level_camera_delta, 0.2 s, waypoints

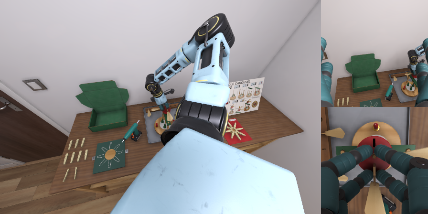R 32 536 465, 33 94 10, 21 3 -98, 1, tips 19 -10 130, 19 8 130, -19 9 130, -19 -9 130. L -325 -31 -61, -2 7 100, 100 1 1, 112, tips 19 66 131, 19 -66 131, -19 -66 131, -19 66 131. Base. Head -63 49. Camera 799, 0 76 65, 100 0 0

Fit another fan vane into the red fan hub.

R500500500500500500517t500493501i500509501m500508501r500493500 L500500500500500500500 B500500500
